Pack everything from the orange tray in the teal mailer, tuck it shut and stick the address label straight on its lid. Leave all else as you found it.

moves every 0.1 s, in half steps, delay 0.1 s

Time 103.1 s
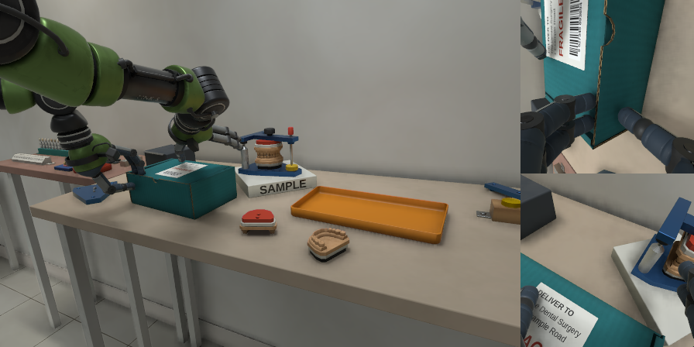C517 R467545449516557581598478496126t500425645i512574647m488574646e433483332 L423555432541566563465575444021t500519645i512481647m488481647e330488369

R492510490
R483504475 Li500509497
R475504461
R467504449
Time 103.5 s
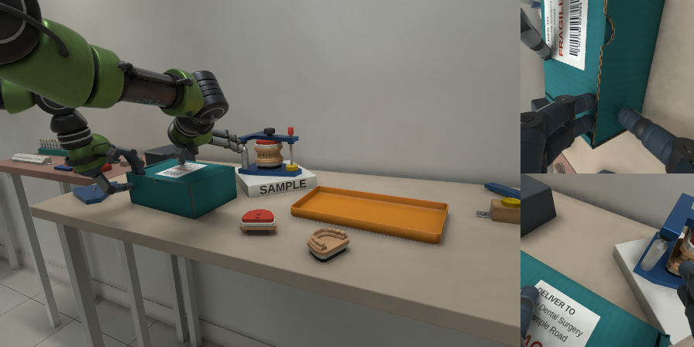C517 R465546448516557581598479496126t500425645i512574647m488574646e433483332 L423555432541566563465575445021t500519645i512481647m488481647e330488369

R463504442t500500501
R459504439 Lm500510497
R461504441t500499500
R465504448
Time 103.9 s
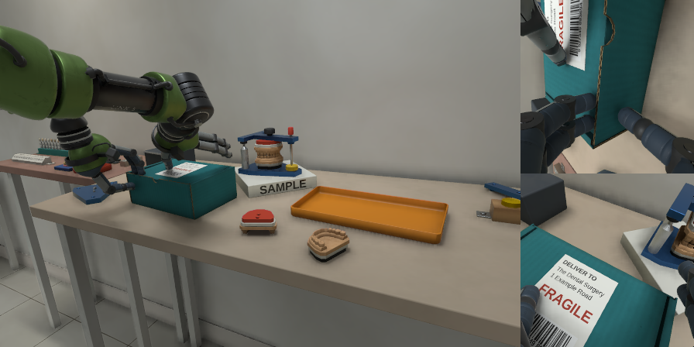C517 R459547438515557581598479496126t500426646i512574647m488574646e427486322 L423555432541566563465575445020t500519645i512482647m488481647e330488369

R473502458
R482496471
R494488482
R515480499
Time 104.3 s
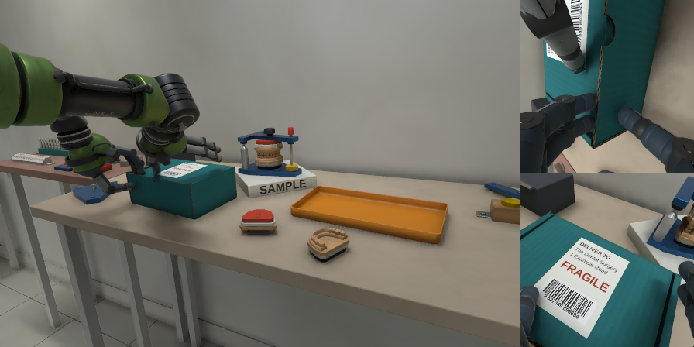C517 R455547431515557581598479496126t500425646i512574647m488574646e422487315 L423555432541566563465575445020t500519645i512482646m488482647e330488369

R541480518
R570484535
R592490547
R597496550
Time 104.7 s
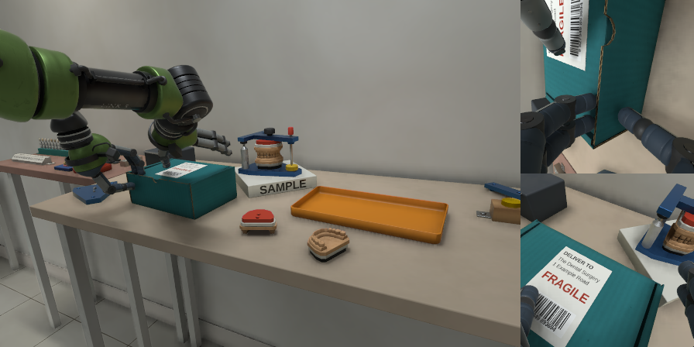C517 R463544435516557581598478496126t500425645i512574647m488574646e425487318 L423555432541566563465575445020t500519645i512482646m488482647e330488369

R585504547
R561510535
R532516520
R509514504
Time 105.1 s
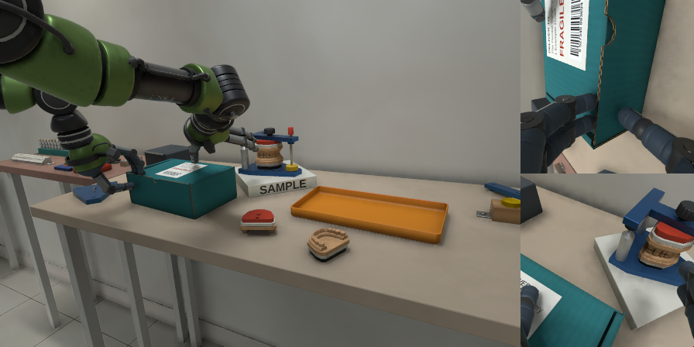C517 R477545443515557581598479497126t500425645i512574647m488574646e435483330 L423555432541566563465575445020t500519645i512482646m488482646e330488369

R494510490
R483504475
R473504458 Li500508498
R465504448
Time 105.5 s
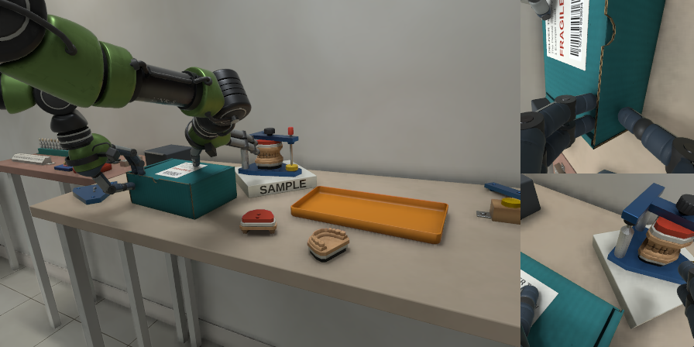C517 R476546441515557581598479496126t500425646i512574647m488574646e436483331 L423555432541566563465575445020t500519645i512482646m488482646e330488369

R461504441
R461504439
R461504441
R465502448
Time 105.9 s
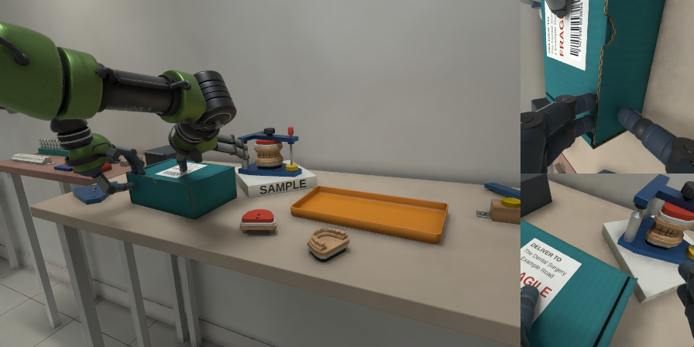C517 R470547431515557581598479496126t500425646i512574647m488574646e429486321 L423555432541566563465575445020t500519645i512482647m488482647e330488369

R471502458
R480502472t500501500
R489502485
hold
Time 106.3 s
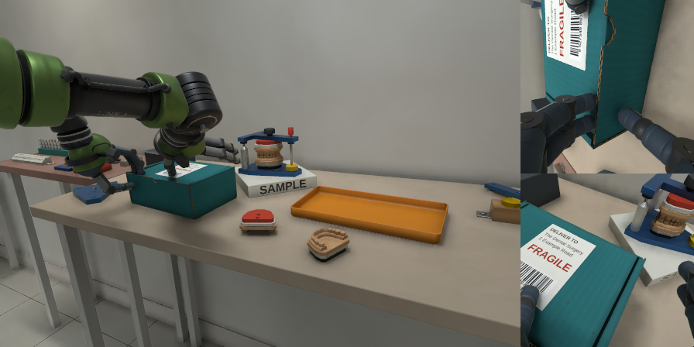C517 R466547425516557581598479496126t500426646i512574647m488574646e423487314 L423555432541566563465575445020t500519645i512482647m488482647e330488369

Rt500499499
hold
hold
R499482498t500498500 L495490497500500502500t500509500i500499499m500500499
R497462495 L494468492500500500500t500517500i500488499m500489499
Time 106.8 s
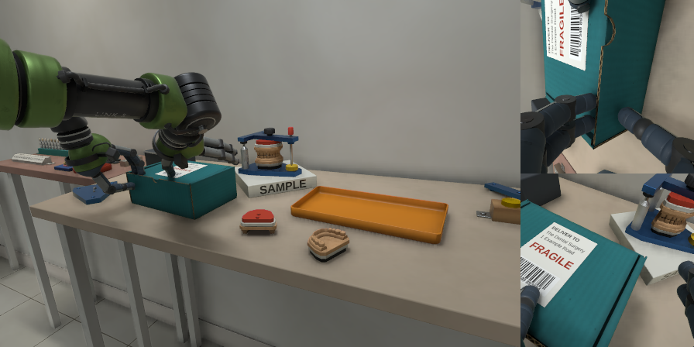C517 R465547424516557581598479496126t500426645i512574647m488574646e423487314 L423555432541566563465575445020t500519645i512482647m488482647e330488369

R498438489 L485438484505500497500t500518500i500481499m500482499
R501426480t500501500 L474418471507500496500i500482501m500482501
R506420466 L459412457510500494500m500488501
R510418457 L451412447512500493500
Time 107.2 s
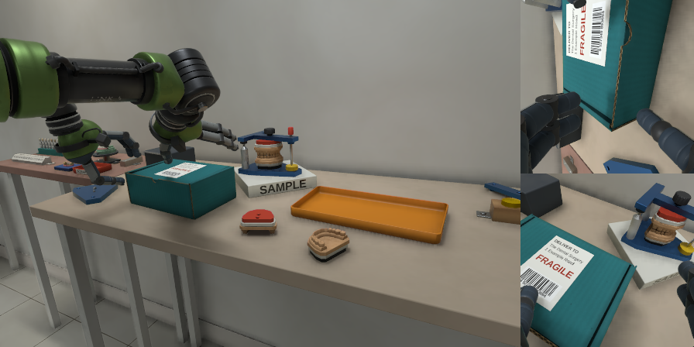C517 R466537423515557581598478497126t500425645i512574647m488574646e421488311 L420545429542564564465577446055t500538646i512465646m488466646e326488367

R512430458 L454426452512500493500
R510446465 L462442460510498494500
R507468479 L479466476
L488484489
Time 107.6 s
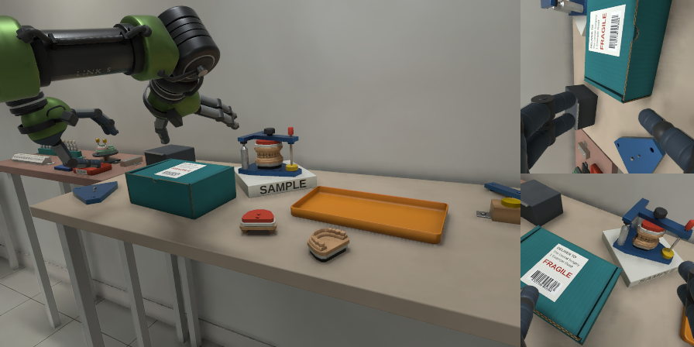C517 R468526416516557581598478497126t500425645i512574647m488574646e418488307 L413532421544558568469581451059t500539645i512463647m488462647e314487362

hold
hold
hold
hold
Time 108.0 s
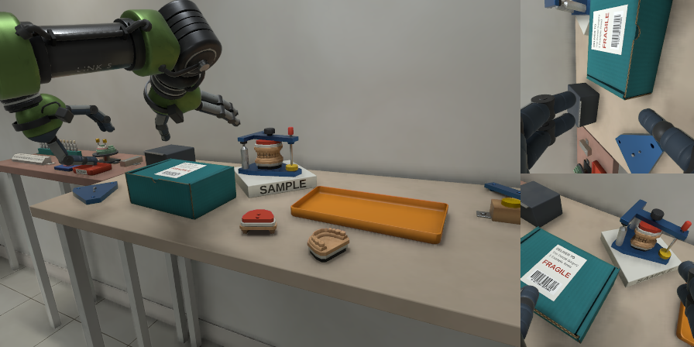C517 R468525415516557581598478497126t500425645i512574647m488574646e418488307 L412531421544558569469582451059t500539645i512463647m488462647e312487362

hold
hold
hold
hold
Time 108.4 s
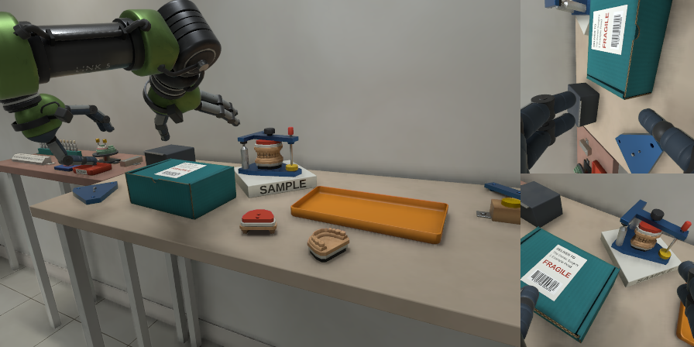C517 R468525415516557581598478496126t500425645i512574647m488574646e417488307 L412531421544558569469582451059t500539645i512463647m488462647e312487362

hold
hold
hold
hold
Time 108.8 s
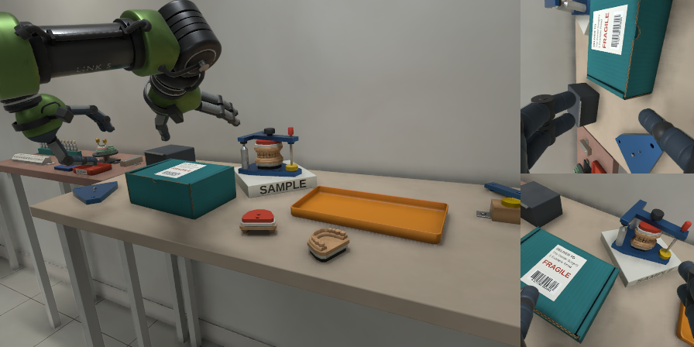C517 R468525415516557581598478496126t500425645i512574647m488574646e417488307 L412531421544558569469582451059t500539645i512463647m488462647e312487362

hold
hold
hold
hold
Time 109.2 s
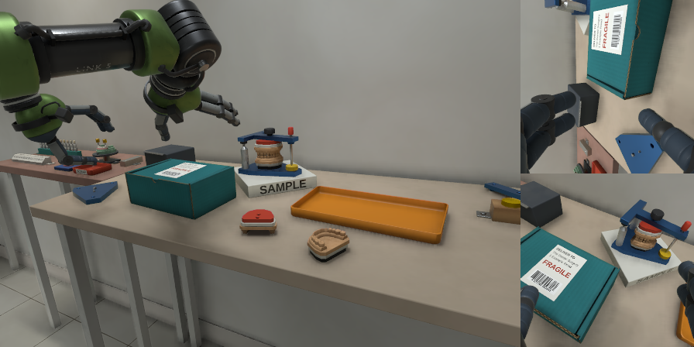C517 R468525415516557581598478496126t500425645i512574647m488574646e417488307 L412531421544558569469582451059t500539645i512463647m488462647e312487362

done
